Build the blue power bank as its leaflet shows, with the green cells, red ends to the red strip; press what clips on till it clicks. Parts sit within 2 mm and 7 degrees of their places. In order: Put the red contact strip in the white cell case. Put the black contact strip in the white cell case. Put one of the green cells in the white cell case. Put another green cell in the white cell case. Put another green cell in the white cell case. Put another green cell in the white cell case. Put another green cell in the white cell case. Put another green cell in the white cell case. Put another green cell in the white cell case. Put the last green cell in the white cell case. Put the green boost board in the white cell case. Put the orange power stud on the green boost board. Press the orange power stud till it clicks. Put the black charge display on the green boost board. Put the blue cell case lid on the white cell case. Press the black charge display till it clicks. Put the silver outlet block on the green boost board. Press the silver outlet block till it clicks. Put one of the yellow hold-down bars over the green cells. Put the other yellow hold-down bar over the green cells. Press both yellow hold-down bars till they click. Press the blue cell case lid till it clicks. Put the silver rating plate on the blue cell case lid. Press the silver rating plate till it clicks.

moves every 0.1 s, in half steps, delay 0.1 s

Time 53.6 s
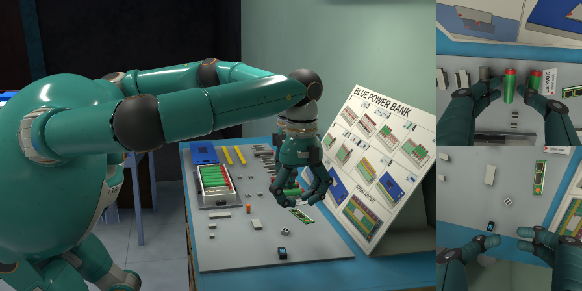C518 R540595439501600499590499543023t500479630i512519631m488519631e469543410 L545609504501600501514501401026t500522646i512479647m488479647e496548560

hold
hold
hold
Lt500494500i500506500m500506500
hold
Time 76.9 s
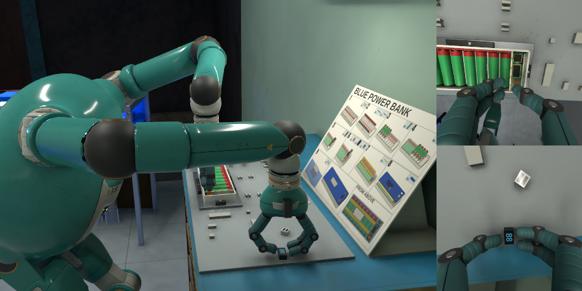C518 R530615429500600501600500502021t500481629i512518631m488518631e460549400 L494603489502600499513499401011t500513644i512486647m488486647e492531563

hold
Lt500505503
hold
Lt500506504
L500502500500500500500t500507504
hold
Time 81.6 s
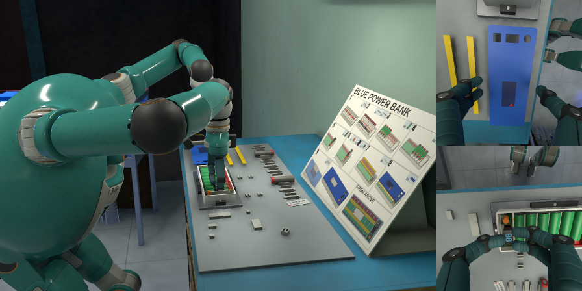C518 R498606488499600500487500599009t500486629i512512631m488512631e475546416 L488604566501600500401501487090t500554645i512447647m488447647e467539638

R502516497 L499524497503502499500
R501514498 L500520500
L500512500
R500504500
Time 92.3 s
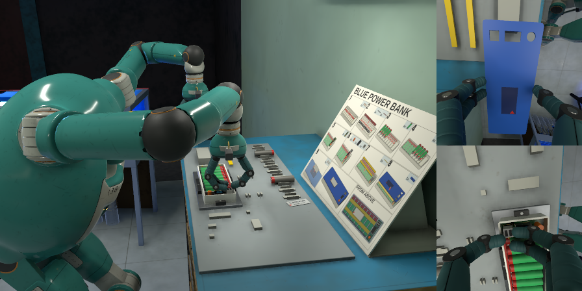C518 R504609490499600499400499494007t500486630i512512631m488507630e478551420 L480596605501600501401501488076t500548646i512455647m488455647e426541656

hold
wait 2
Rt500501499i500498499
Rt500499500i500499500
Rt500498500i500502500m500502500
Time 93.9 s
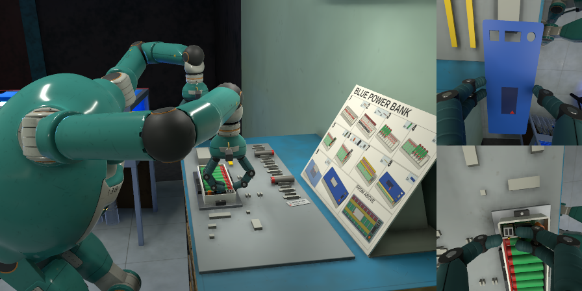C518 R504608490499600499400499494019t500481630i512517631m488516630e478550420 L480596605501600501401501488076t500548646i512455647m488455647e426541656

R500492500
R500494500
hold
hold
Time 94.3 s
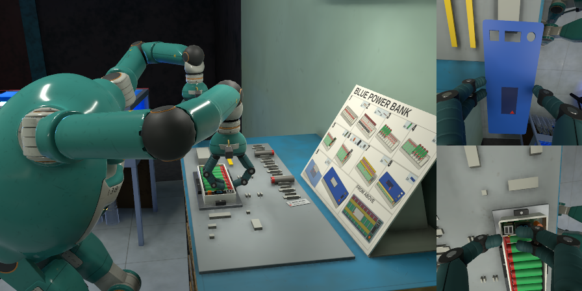C518 R504607490499600499400499494019t500481630i512517631m488517630e478550420 L480596605501600501401501488076t500548646i512455647m488455647e426541656

hold
R485500490501500506500
R472502484503500509500
R479508489503500507500
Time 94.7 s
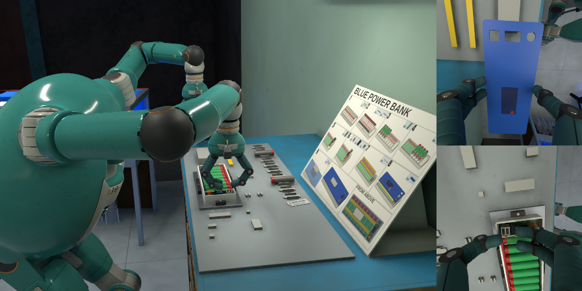C518 R501607489496600501400496494019t500481630i512517631m488517630e477550418 L480596605501600501401501488076t500548646i512455647m488455647e426541656

R492514497
R500516500
R502514501
R500518500
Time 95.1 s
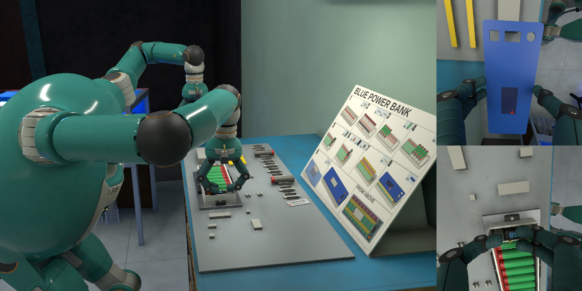C518 R501610488495600501400495494018t500482628i512517631m488517630e476552417 L480596605501600501401501488076t500548646i512455647m488455647e426541656

R498520499
R498520499
Rm500500501
hold
Rt500498504m500500502
R498516499t500498503i500501501m500501501
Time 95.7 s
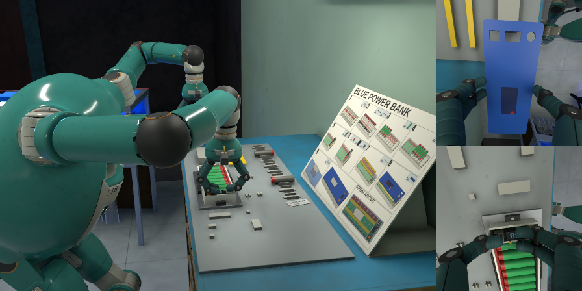C518 R501610488495600501400495494017t500483628i512517630m488517630e476552417 L480596605501600501401501488076t500548646i512455647m488455647e426541656

R499500502t500499502i500500501m500500501e501490503
R502486511t500500501
R511480553500498500500i500499500m500499500
R524480596499496497500t500501500
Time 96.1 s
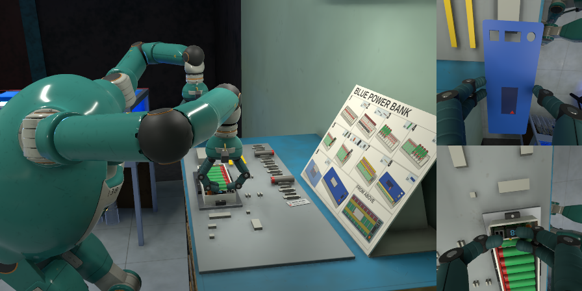C518 R502607493495600501400495494017t500483629i512517630m488517630e479550421 L480596605501600501401501488076t500548646i512455647m488455647e426541656

R528492615499496497500i500499500
R529498618e539494610
R527502617499498497500
R527502617500498496500
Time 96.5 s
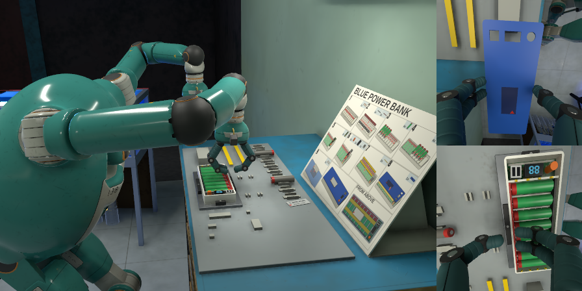C518 R508607519496600500400496491016t500483629i512516630m488516630e488549446 L480596605501600501401501488076t500548646i512455647m488455647e426541656

R527506617502498497500
R530508617502496497500
R530510617e491504625
R527512613502496497500e480504623
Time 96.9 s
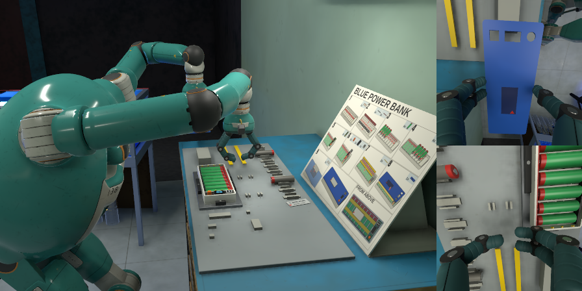C518 R513609544496600500401497489016t500483629i512516630m488516630e489551473 L480596605501600501401501488076t500548646i512455647m488455647e426541656

R523514591502496494500
R516518560
R509512530
R503504509
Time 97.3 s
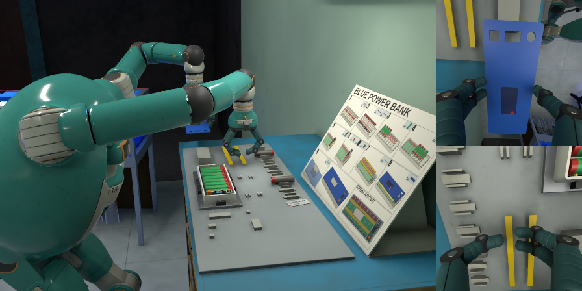C518 R517612559498600501401499488016t500483629i512516630m488516630e485554490 L480596605501600501401501488076t500548646i512455647m488455647e426541656

hold
hold
R498510499
R495520497
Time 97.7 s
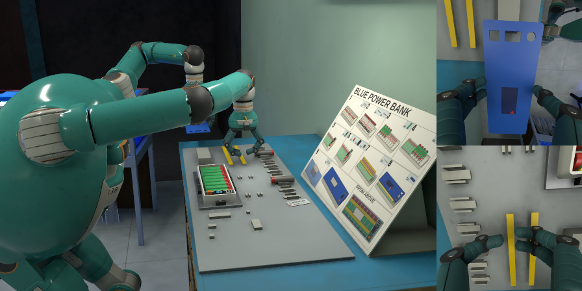C518 R516613559499600501401499488016t500483629i512516630m488516630e485554490 L480596605501600501401501488076t500548646i512455647m488455647e426541656

R497522498
R499518497
R500510500
hold
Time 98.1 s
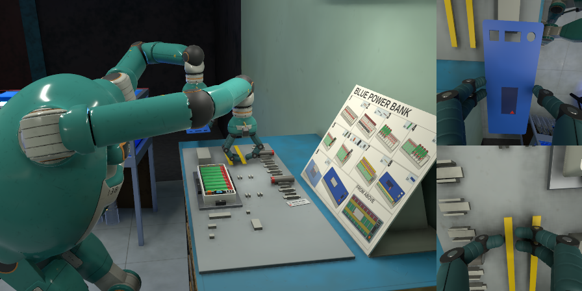C518 R516616558499600501401499488016t500483629i512516630m488516630e486556489 L480596605501600501401501488076t500548646i512455647m488455647e426541656

hold
R500500500
Rt500503500i500496500m500496500
Rt500504500i500495500
Rm500496500
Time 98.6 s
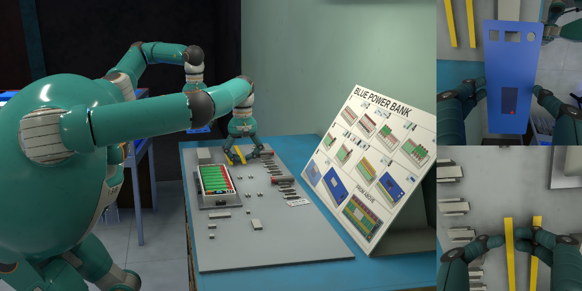C518 R516616558499600501401499488011t500485629i512514630m488514630e485556489 L480596605501600501401501488076t500548646i512455647m488455647e426541656

Rt500503500i500495500m500495500
Rt500503500i500495500
Ri500495500m500495500
Rt500500499i500499500m500500499
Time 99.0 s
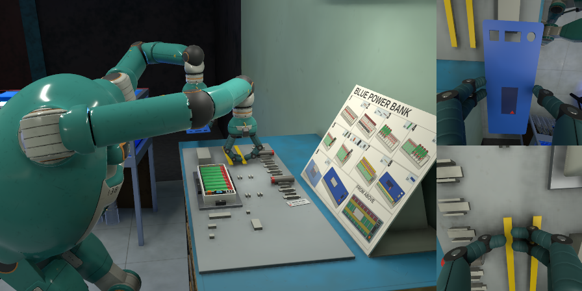C518 R516616558499600501401499488006t500487630i512510631m488510631e486556489 L480596605501600501401501488076t500548646i512455647m488455647e426541656

Rt500502498i500498498m500499498
Rt500503497i500497497m500498498
R500498500
R499490497t500504498
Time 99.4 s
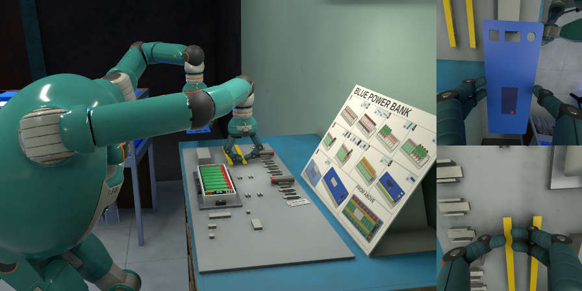C518 R516616558499600501401499488007t500487629i512510630m488510630e486556489 L480596605501600501401501488076t500548646i512455647m488455647e426541656

R495476482
R488464459
R481462426e520470413
R474466403e519474386
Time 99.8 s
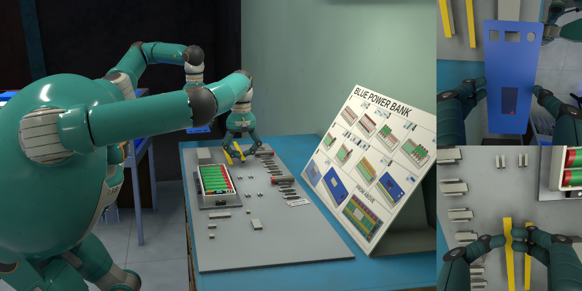C518 R514609550500600501401500488006t500487629i512510630m488510630e488552478 L480596605501600501401501488076t500548646i512455647m488455647e426541656

R470474391e511480379
R469480385e501484380
R469484385e491486380
R469492385
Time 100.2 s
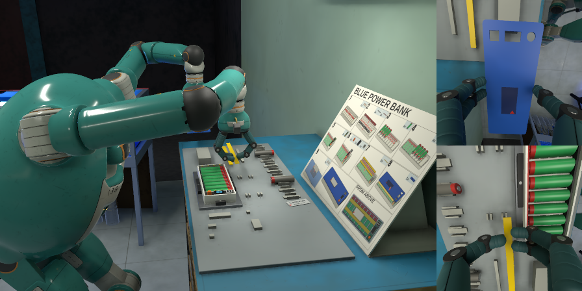C518 R507604522500600502401500488006t500487629i512510630m488510630e489548451 L480597605501600501401501488076t500548646i512455647m488455647e426541656

R469498385
R470502391
R477516414
R484524444
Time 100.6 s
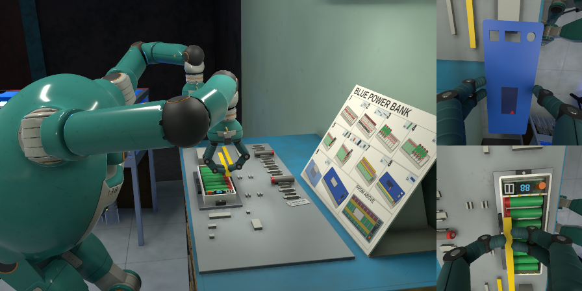C518 R502605502500600502401500488006t500487629i512510630m488510630e482549429 L480596605501600501401501488076t500548646i512455647m488455647e426541656

R493516474
hold
R500500500
hold
R500502500
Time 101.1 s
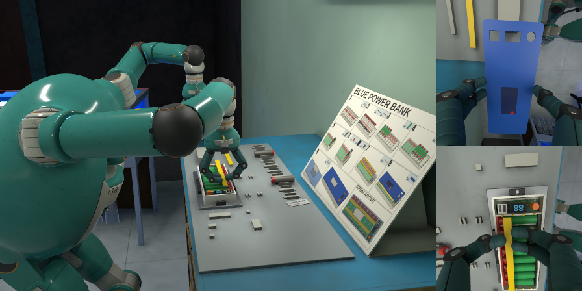C518 R501607499500600501401500488006t500487629i512510630m488510630e481550425 L480596605501600501401501488076t500548646i512455647m488455647e426541656

R500506500500498500500e498494499
R499510502
R500510500501500498500
R498512499
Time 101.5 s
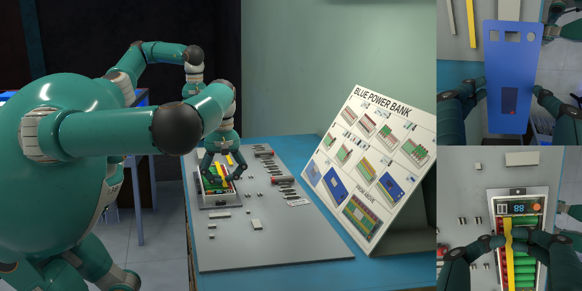C518 R501609499500600501401500487006t500487629i512510630m488510630e481550425 L480596605501600501401501488076t500548646i512455647m488455647e426540656

hold
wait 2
Rt500502499i500498499m500499500
R500498500t500499500i500499500m500499500
R500496500t500498500i500502500m500502500
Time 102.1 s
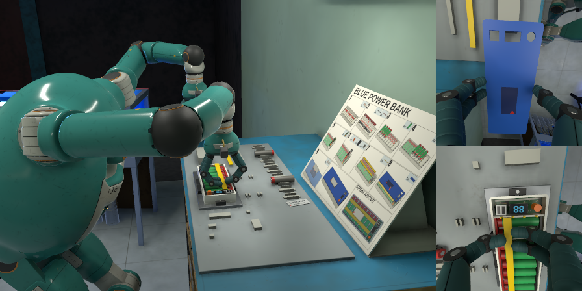C518 R501609499500600502401501487006t500487629i512510630m488510630e481550425 L480596605501600501401501488076t500548646i512455647m488455647e426541656

R501494503t500497500i500503500m500503500
R501490520t500497500i500506500m500505500
R504484543m500504500
R507486574m500503500
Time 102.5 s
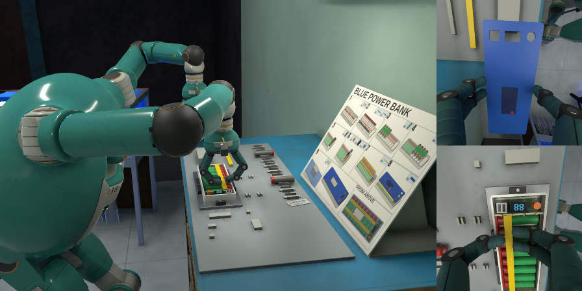C518 R501608502500600502401501487013t500484629i512514630m488513630e483550429 L480596605501600501401501488076t500548646i512455647m488455647e426541656

R510490599499500502500
R511498609e529498607
R510500611e520492610
R510504611
